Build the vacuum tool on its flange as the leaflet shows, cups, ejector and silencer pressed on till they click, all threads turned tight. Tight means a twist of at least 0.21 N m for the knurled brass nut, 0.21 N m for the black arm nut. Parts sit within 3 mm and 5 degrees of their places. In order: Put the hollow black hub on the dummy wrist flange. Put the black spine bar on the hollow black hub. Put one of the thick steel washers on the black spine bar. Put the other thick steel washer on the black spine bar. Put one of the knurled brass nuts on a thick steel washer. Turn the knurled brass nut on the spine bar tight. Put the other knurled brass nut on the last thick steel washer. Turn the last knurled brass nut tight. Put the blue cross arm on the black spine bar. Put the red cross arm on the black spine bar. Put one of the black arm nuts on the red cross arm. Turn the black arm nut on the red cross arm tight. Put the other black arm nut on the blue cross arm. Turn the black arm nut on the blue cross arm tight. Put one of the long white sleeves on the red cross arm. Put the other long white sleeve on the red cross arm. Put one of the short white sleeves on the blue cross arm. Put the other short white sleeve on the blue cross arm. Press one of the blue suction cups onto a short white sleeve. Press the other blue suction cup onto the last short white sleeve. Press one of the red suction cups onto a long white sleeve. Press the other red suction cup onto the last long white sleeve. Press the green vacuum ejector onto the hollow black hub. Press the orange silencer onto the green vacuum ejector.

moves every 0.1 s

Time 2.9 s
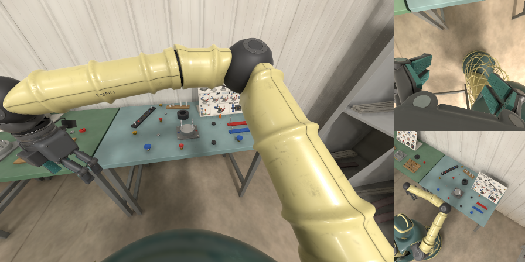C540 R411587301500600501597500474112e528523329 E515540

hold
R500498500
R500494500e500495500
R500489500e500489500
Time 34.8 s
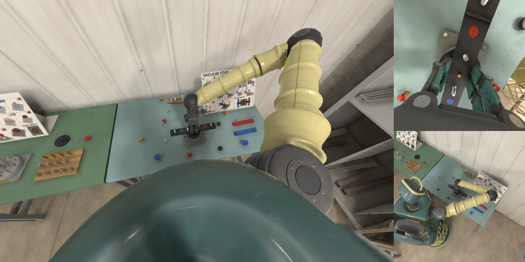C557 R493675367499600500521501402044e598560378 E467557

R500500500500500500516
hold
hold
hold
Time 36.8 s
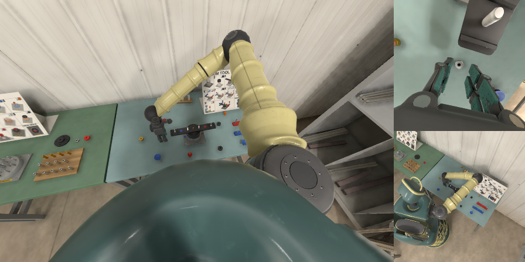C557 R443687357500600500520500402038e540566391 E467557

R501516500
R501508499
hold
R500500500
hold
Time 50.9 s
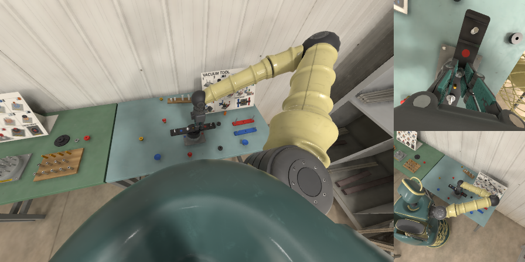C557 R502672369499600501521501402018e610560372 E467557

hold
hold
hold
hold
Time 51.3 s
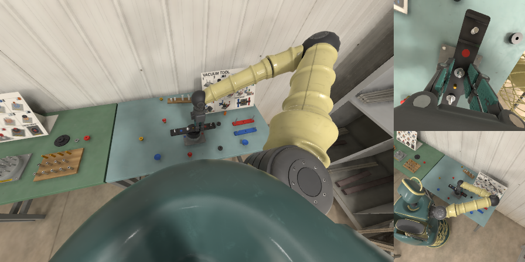C557 R502672369499600501521501402033e610560372 E467557

R500499499
R500493499
R497487499
R487479499500499500500e494493503
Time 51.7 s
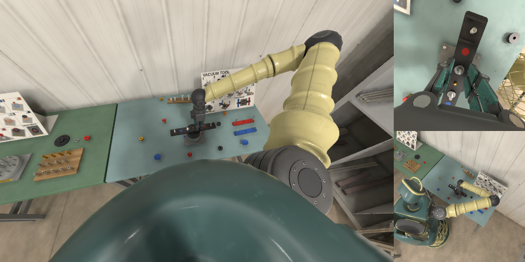C557 R501668369499600501521501402033e610559372 E467557

R473475498500498499500e478489512
R456479496500498499500
R443486494500497500500
R438493494500497500500
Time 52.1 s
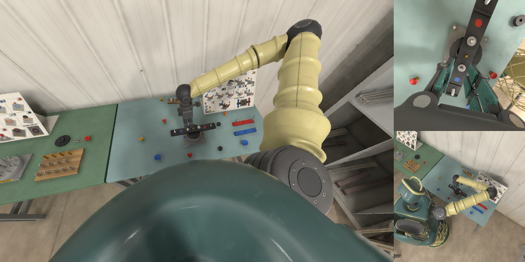C557 R482661367500600501525501403033e594554380 E467557

R438498494500497500511
R437502493499497501500e432498518
R437506493500497501500e433503514
R438509493500497501500e435505511
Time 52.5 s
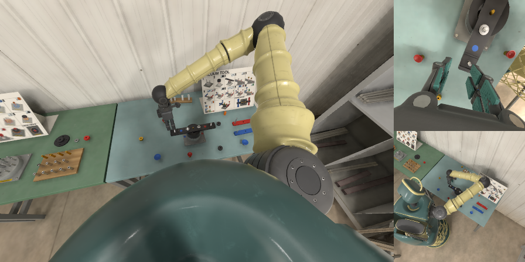C557 R458661365500600501528500404044e563551388 E467557

R438510494500497501500e434505507
R439513494500497501500e436510504
R439516494500497501500e439513501
R441519494500497501500e440517498
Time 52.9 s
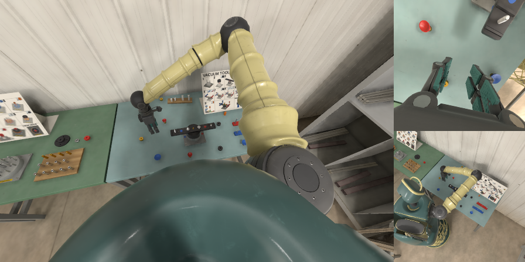C557 R429668362500600500533500406044e535555390 E467557

R442522494501497501500e441521495
R446526495501497501500
R453530496500497501500
R466530497
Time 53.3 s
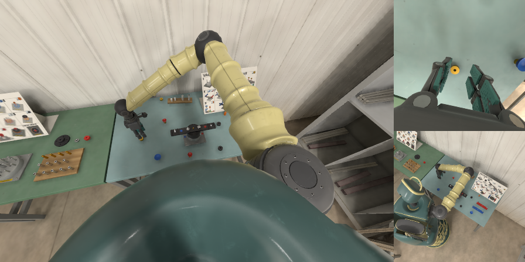C557 R407679360500600500537499407044e512565388 E467557

R478528498501499501500
R489521500
R496514500
R500507501
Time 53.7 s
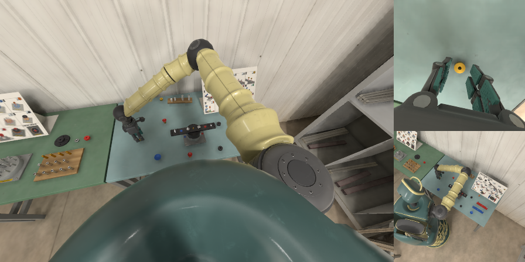C557 R402687359500600500538500407044e504571386 E467557

hold
hold
hold
R500507500
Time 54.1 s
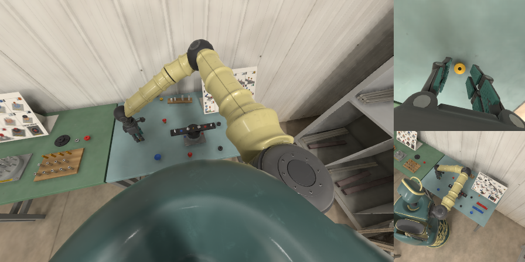C557 R403688360500600501538501407044e504571386 E467557

R501513500
R501515500
R501511500500500500460
R500506499500500500460
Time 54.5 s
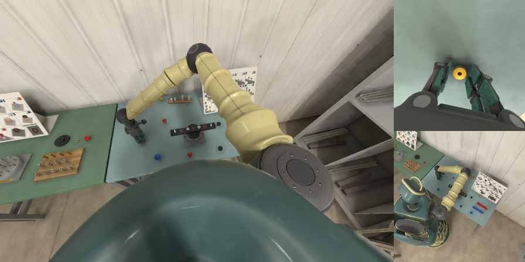C557 R403693360500600500538501407032e503575385 E467557

R500501499500500500460
hold
hold
hold
R501493500500499500500
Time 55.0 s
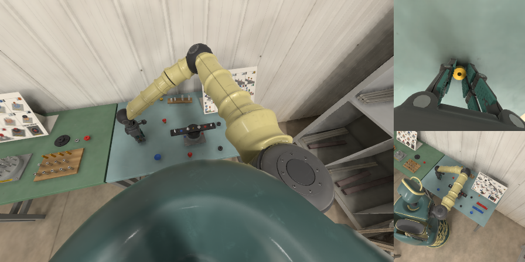C557 R403693360500600500538500407024e503575385 E467557

R504484500500496500500
R514474501500489500500
R526467502500481500500
R538464503500473500500
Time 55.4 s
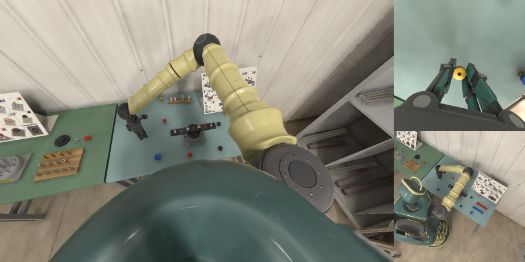C557 R411681360499600501556502417024e510567387 E467557

R546465503499467500500e549477509
R549469504499464499500
R551473504500462499500
R553476504500461499500
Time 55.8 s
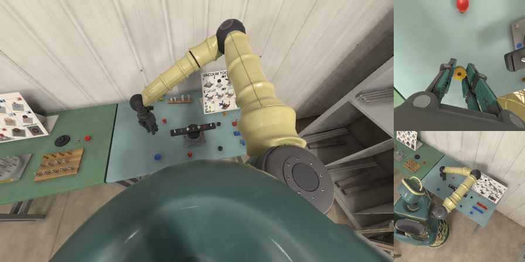C557 R432669361498600501591502458024e532557390 E467557

R553477504500461499500
R554480504500460499500e557487497
R554483504500460499500e557490494
R555486504500460499500e560492492
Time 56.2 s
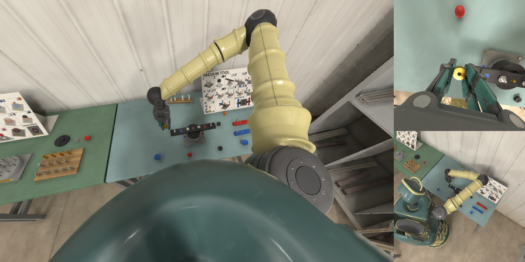C557 R455661363498600501599502515024e557550389 E467557

R555489504500459498500e561494490
R554493503500460498500
R552500503500462499500
R543507503500468499500
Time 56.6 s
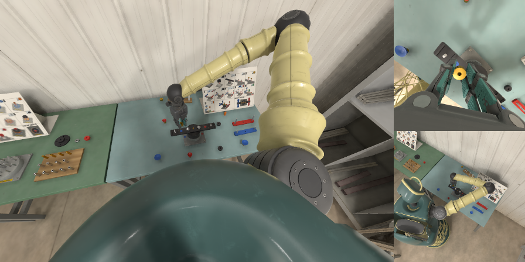C557 R477659365498600501575501566024e582549383 E467557

R532513502500476499500
R518515501500486499500
R507513500500494499500
R502507499
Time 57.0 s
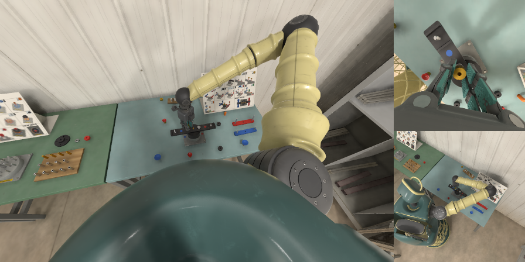C557 R484665365499600501562500579024e590552381 E467557

R500502499500499500500
hold
R500500500
hold
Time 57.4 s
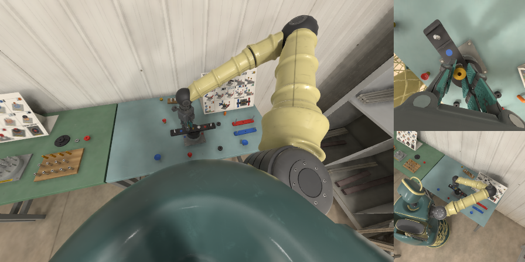C557 R484665365499600500561500579024e590552381 E467557

R500502500e501505500
R500505499
R500506499
R499505500
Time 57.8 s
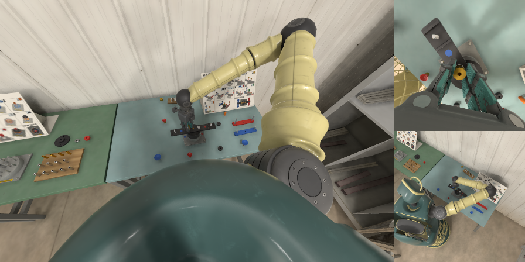C557 R484667365499600500561500579024e590554381 E467557

R499504500
R500503500
hold
hold
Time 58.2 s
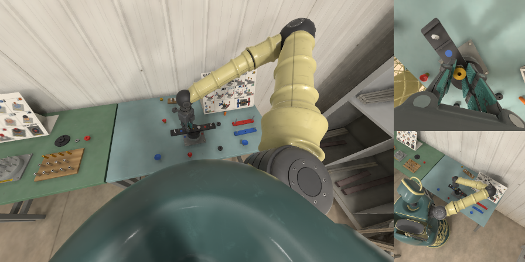C557 R484668365499600500561500579024e589554382 E467557

R500503500500522500500
R500503500500543500500
R500503500500551500500e503508500
R500503500500552500500
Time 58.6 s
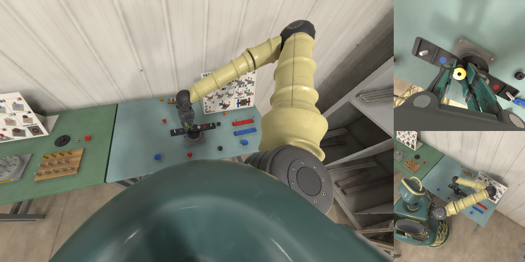C557 R484668365499600501595501531024e590555382 E467557

R500503500500553500500e504509500
R500503500500553500500
R500502500500548500500
R500499500500529500500
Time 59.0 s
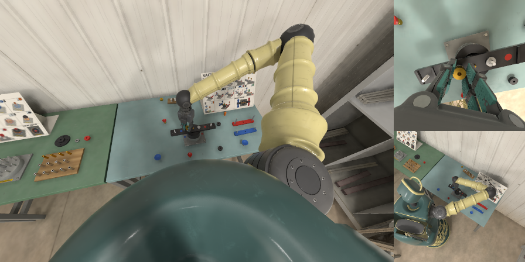C557 R484668365499600501593501462024e591558381 E467557

R500497500e503502499
R500496500500502500500e503501499
Re502501499
hold
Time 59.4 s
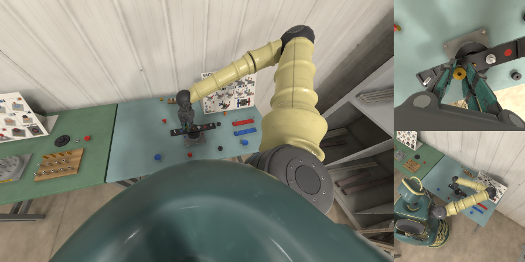C557 R484668365499600501591501459024e592559381 E467557

hold
R500497500500500500510
R500497500500500500507
hold
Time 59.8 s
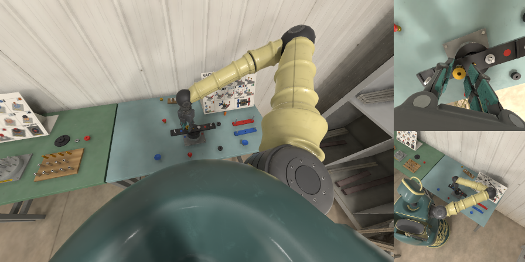C557 R484667365499600501591501459034e592559381 E467557

R499499499
R500501499
R503504498
R506507500
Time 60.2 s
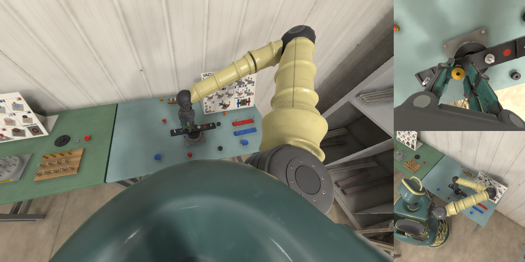C557 R485668365499600500591501459032e593559381 E467557

R509505511
R511503521
R504502518
R493501504
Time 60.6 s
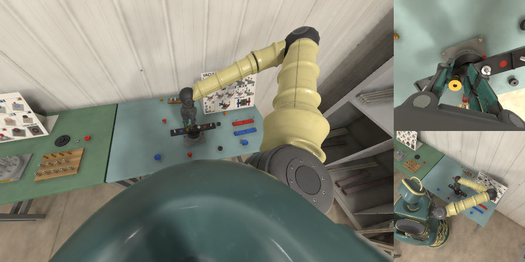C557 R487669371499600500591501459032e595559380 E467557

R481499478
R477499459
R488499465e484503506
R504498488
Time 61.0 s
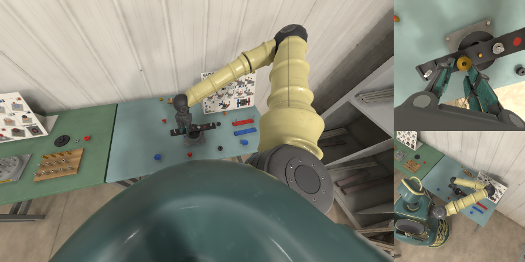C557 R482669359500600501591501459032e587559383 E467557

R519499521
R522500542
R511501534
R495500509
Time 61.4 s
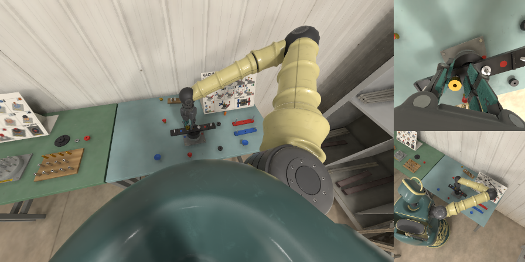C557 R486669371499600500591501459032e595559379 E467557

R481499478e477501509
R478499458
R488498465
R504498489
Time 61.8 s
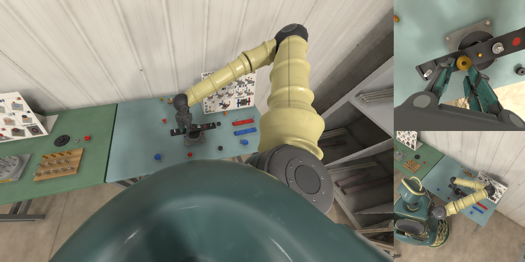C557 R482668359500600501591500459032e588559383 E467557

R518500522
R522501541
R511500533
R495500510
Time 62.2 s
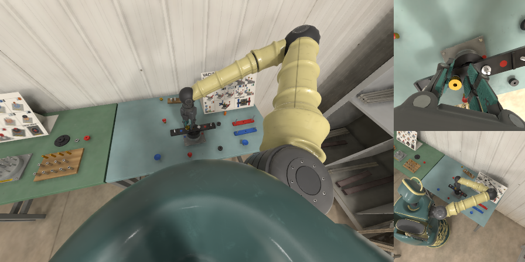C557 R486669371498600500591501459032e595558379 E467557

R480499478e476500510
R478499458e471503511
R488499466
R504499489
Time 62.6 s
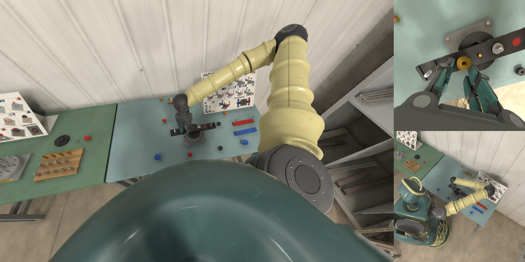C557 R482669360500600501591500459032e587559383 E467557

R518499521
R522500541
R511500533
R495499510
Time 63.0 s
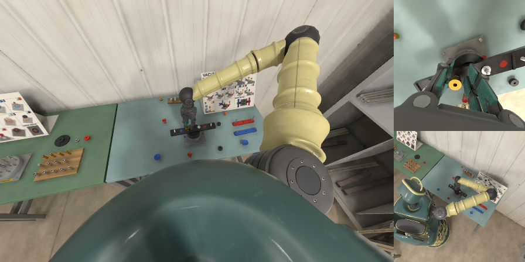C557 R487669371499600500591501459032e595559379 E467557

R481499478e477501509
R478499458
R488499465
R504499489
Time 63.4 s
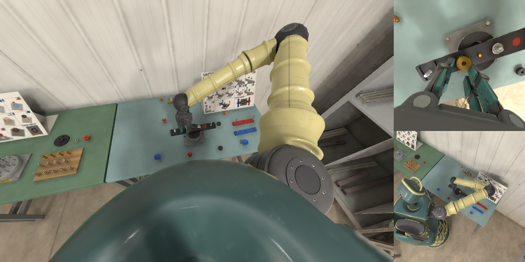C557 R482668359500600501591501459032e588558383 E467557

R518499521
R522500541
R511500533
R495500510
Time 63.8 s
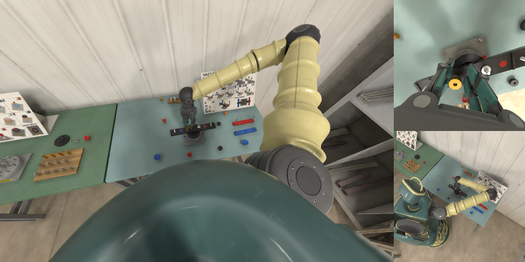C557 R486668371499600500591501459032e594558379 E467557

R481500478e477500510
R478500458e471503511
R488499466
R503499486
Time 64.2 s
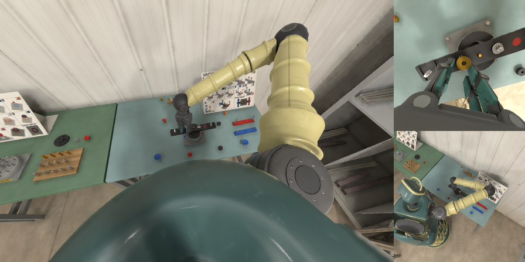C557 R482668359500600501591501459032e587558383 E467557

R512499508
R513500520
R507500516
R500500507500496499500
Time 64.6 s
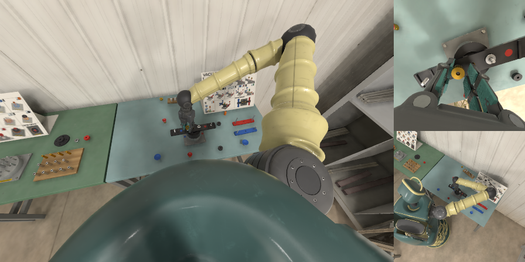C557 R485668365499600500591501460032e592558381 E467557

R497500501500477499500
R497500500500458500500e495497501
R499500500500450500500
R501500500500448500500
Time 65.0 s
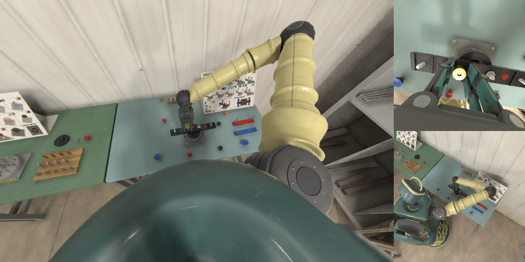C557 R484668365499600500598501519032e590556382 E467557

R500499500500460500500
R499499500500480500500
hold
R500500499
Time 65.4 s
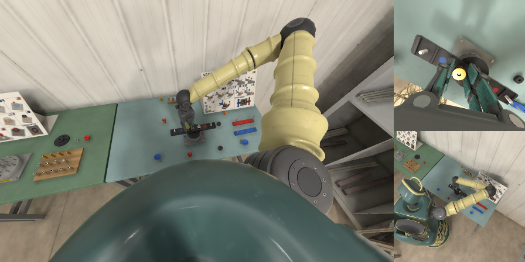C557 R484668365499600500589501545032e589554382 E467557

hold
hold
R499500500501500500469
hold
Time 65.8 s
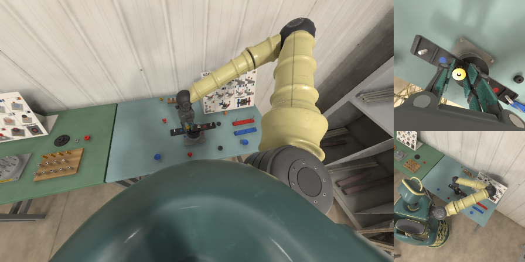C557 R484668365499600501589501545031e589554382 E467557

hold
hold
R500500500500504500500
R500500500500522500500e503506500
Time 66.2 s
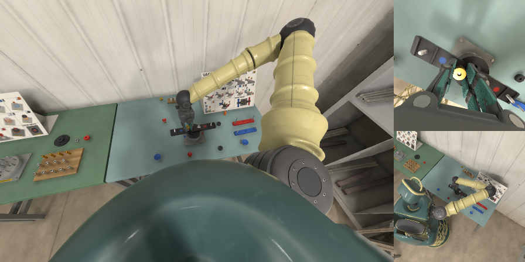C557 R484668365499600501592500540025e589554382 E467557

R500500500500541500500
R500500500500550500500
R500500500500551500500e506509499
R500500500500552500500
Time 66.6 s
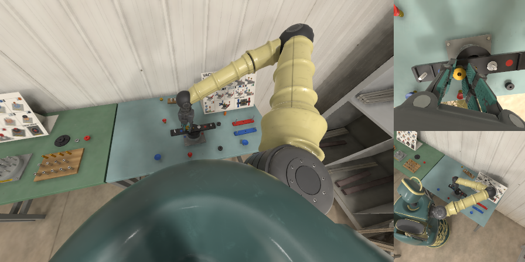C557 R485669365500600501595501469024e591558382 E467557

R500500500500553500500
R500500500500553500500
R500499500500553500500e504507499
R500499500500554500500
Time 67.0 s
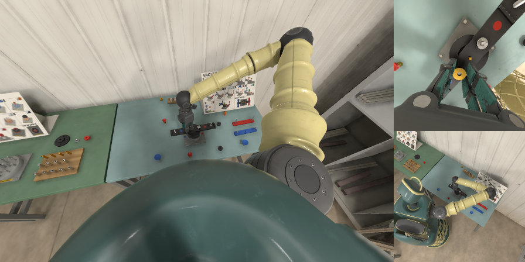C557 R485669365500600500547501412025e592560381 E467557

R500500500500554500500
R500500500500555500500e504508499
R500500500500556500500
R500500500500556500500
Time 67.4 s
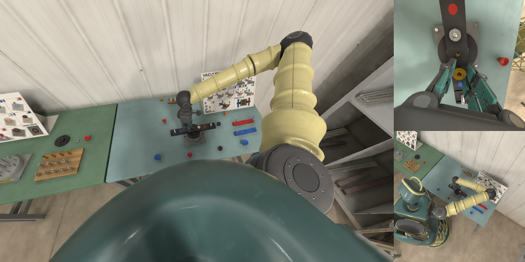C557 R484669365499600500481500402026e593563381 E467557

R500500500500554500500e503506499
R500500500500554500500
R499500500501553500500e504509499
R500500500500553500500
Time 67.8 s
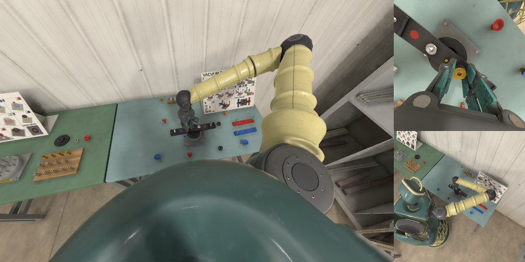C557 R484668365499600501413500452025e595565381 E467557

R500500499500553500500
R500500500500554500500
R500499500500553500500
R500499499500546500500e502508499
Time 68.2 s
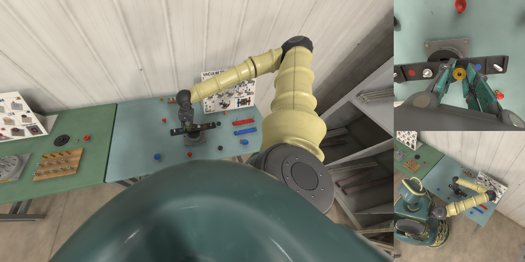C557 R484668365499600500403499525025e596567380 E467557

R499499500500525500500
R500500500500509500500
hold
hold
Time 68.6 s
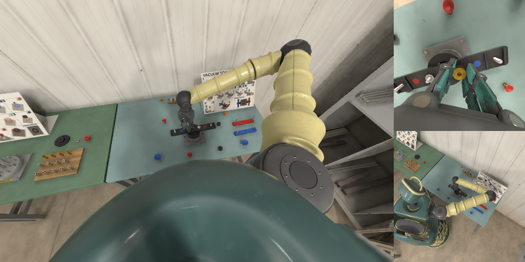C557 R484669365499600501407499537025e596569380 E467557

R500500500500514500500
R500500500500523500515
R500500500500520500500
hold
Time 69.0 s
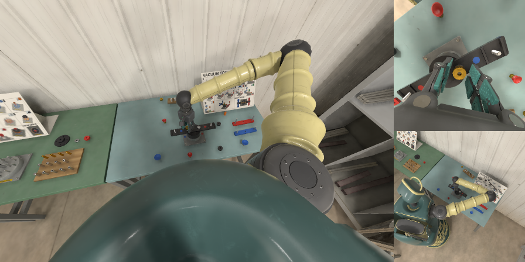C557 R484669365499600501416499555040e596570380 E467557

hold
R499498499
R498493500
R497487503500498500500
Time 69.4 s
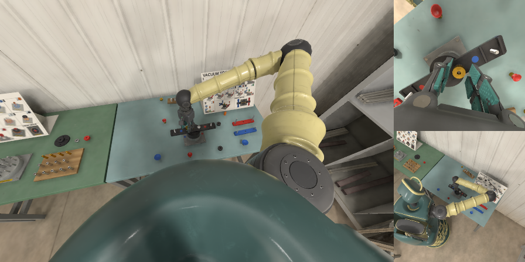C557 R484667365499600501418499557040e596569380 E467557

R491482513500490500500
R482480526500482500500
R474484537501474499500
R469491544501469499500e471493511
